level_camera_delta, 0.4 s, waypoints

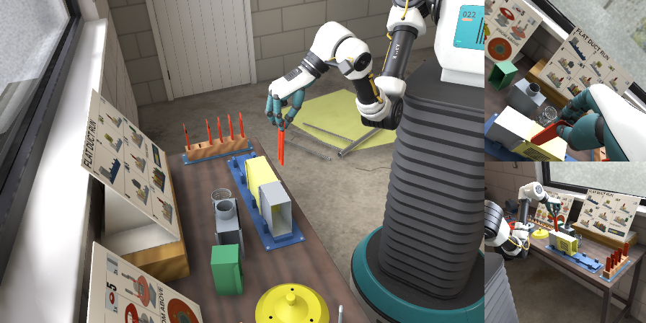R 53 456 822, -18 98 -4, -95 -18 -26, 0, tips 15 42 123, 24 52 125, 5 52 124, -10 43 56, -22 42 50. Base. Camera 1521, -6 56 83, 99 10 0

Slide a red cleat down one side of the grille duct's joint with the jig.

R506524492500500500501t505535479i494481490m500483489r500499500l500500501 B500500500
